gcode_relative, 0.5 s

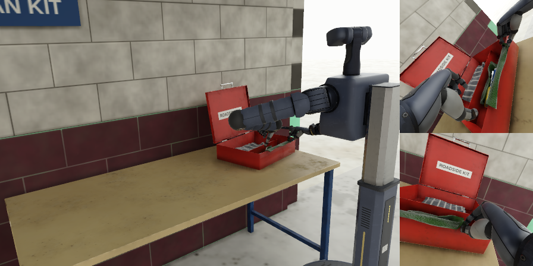R 533 -181 110, 45 41 -79, 88 -4 48, 0, tips 16 44 125, 16 59 126, 7 45 63, -10 43 56, -22 42 51. L 514 62 167, 45 -7 -89, -72 57 -41, 39, tips 15 -6 124, 15 -76 126, 6 -44 74, -10 -40 66, -22 -39 60. Base. Camera -775 1375 697, 80 -54 -25, -56 -82 -4

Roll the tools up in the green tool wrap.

T1 G91 G1 X0.0 Y0.0 Z0.0 A0.0 B0.0 C0.0 S0.3
T2 G91 G1 X39.0 Y1.5 Z-11.6 A4.3 B-0.6 C-8.1 S20.0
T2 M100 (thumb) 0.0 -10.5 0.0
T2 M100 (index) 0.7 6.7 -0.8
T2 M100 (little) 0.2 -0.8 -1.0
